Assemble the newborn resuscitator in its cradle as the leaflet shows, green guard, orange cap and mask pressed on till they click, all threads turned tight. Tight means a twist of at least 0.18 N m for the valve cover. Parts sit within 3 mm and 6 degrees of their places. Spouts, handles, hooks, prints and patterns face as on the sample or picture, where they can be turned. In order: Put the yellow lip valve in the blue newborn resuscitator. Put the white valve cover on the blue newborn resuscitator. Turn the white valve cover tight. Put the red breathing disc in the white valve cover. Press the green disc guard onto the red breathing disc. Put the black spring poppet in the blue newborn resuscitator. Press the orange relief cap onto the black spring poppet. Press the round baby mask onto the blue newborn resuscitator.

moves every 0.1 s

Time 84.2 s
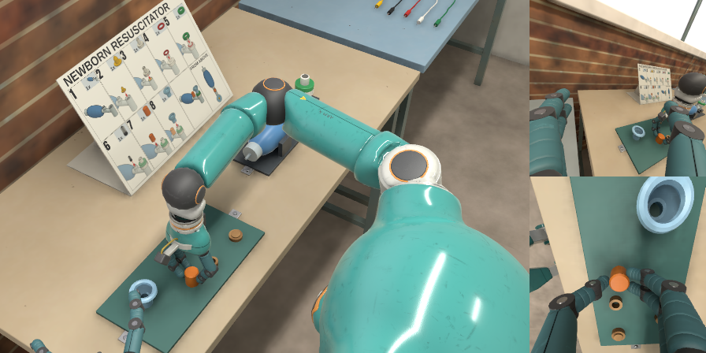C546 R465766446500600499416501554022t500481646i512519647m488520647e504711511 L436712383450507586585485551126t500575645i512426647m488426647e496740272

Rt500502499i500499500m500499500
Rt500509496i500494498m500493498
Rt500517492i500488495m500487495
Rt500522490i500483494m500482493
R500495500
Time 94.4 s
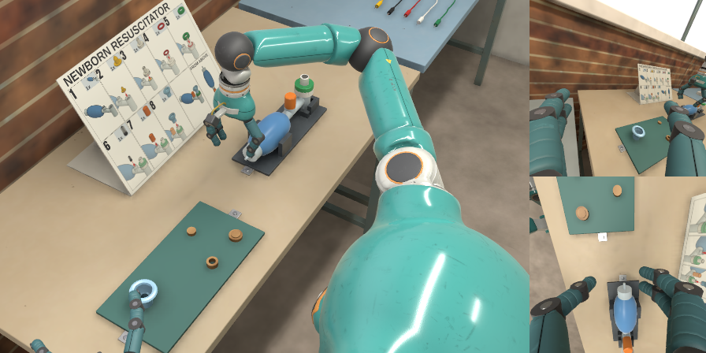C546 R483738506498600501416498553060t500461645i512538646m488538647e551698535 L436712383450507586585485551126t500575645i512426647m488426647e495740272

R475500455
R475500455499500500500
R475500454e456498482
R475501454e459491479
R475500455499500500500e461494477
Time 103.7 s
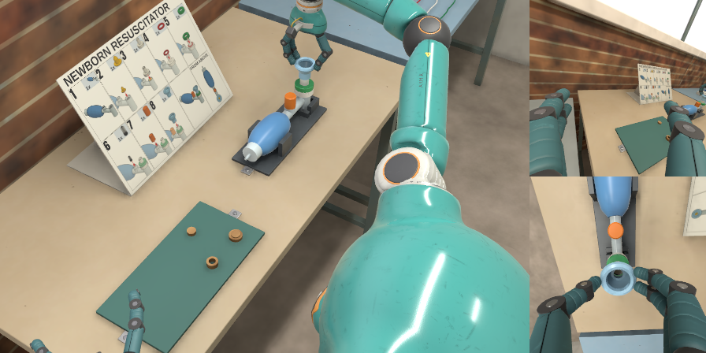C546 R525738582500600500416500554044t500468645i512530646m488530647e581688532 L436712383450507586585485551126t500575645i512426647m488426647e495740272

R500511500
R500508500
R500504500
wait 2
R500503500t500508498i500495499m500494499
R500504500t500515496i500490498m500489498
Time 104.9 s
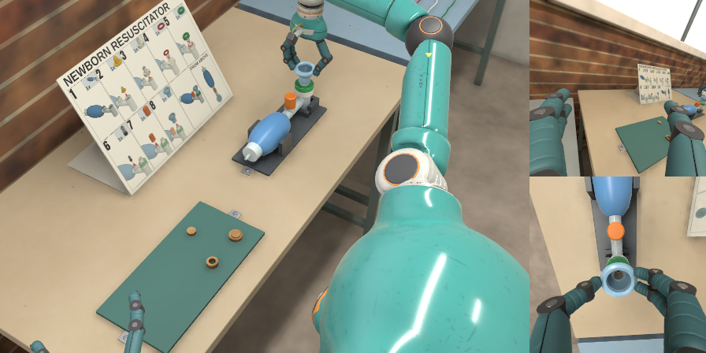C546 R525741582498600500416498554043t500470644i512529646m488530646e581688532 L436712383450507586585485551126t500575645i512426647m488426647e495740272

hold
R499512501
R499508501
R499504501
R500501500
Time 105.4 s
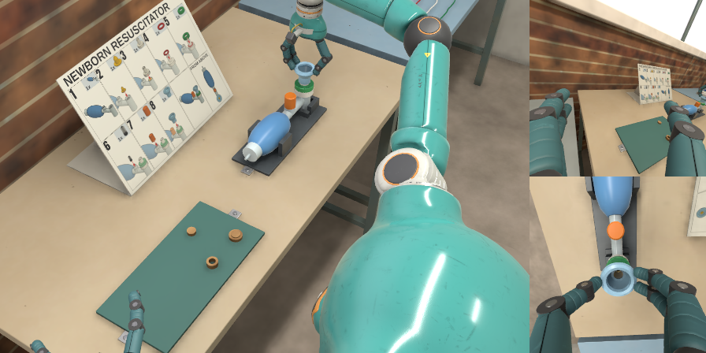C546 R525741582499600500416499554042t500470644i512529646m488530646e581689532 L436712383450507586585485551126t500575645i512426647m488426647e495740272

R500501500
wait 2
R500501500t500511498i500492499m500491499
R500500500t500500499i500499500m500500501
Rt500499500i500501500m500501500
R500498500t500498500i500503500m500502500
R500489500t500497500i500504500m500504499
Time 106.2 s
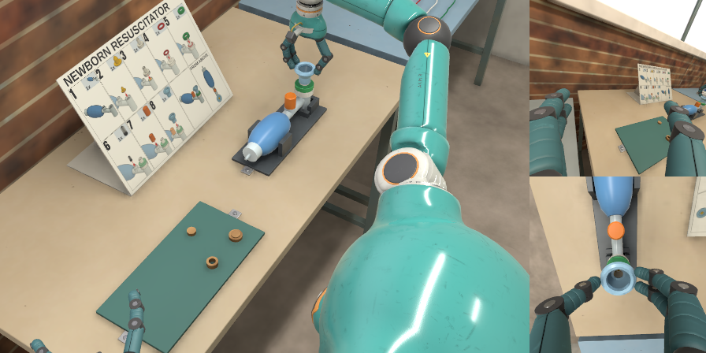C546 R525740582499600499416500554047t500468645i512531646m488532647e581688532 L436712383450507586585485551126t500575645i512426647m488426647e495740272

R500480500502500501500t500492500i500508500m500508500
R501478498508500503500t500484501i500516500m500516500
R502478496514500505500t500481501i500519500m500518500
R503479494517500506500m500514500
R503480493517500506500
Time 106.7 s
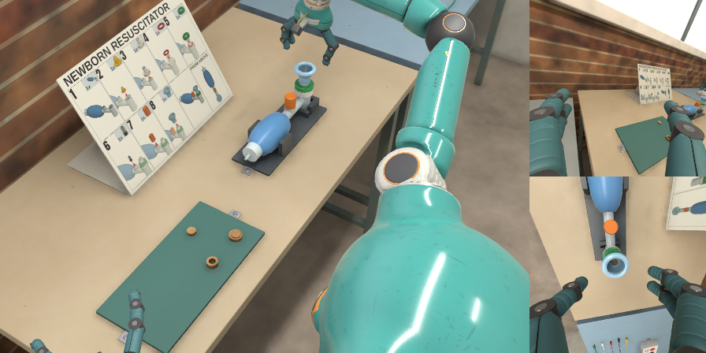C546 R526728581492597521416482552086t500448646i512551647m488551647e590683527 L436712383450507586585485551126t500575645i512426647m488426647e495740272

R503482492517500507500
R503483491517500507500
R504483490517500506500
R504485490515500506500
R503489492511500505500
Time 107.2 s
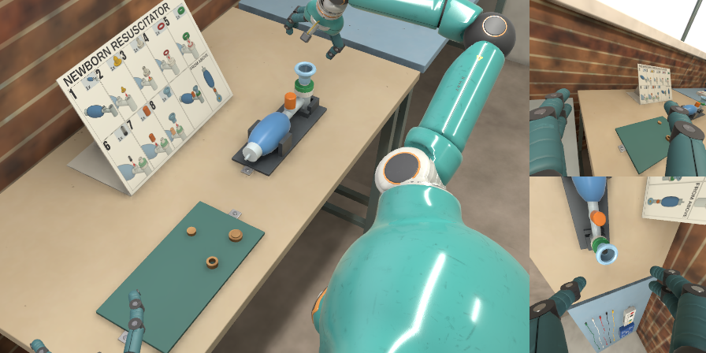C546 R528719576481585549420458543089t500446646i512552646m488552647e605677517 L436712383450507586585485551126t500575645i512426647m488426647e495740272

R503493495508500503500
R501496498e506502497
hold
hold
hold
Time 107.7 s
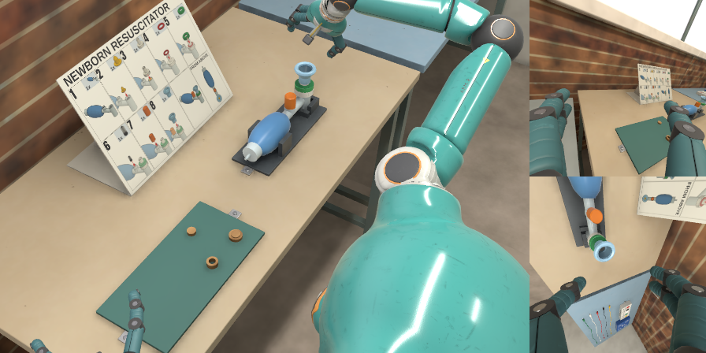C546 R528717575480582554421454540089t500446646i512552646m488552647e608677514 L436712383450507586585485551126t500575645i512426647m488426647e495740272

hold
hold
hold
hold
hold
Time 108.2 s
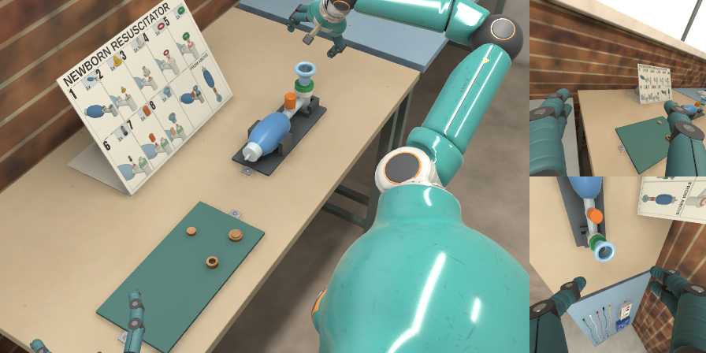C546 R528717575480582553421454540089t500446646i512552646m488552647e608677514 L436712383450507586585485551126t500575645i512426647m488426647e495740272

done
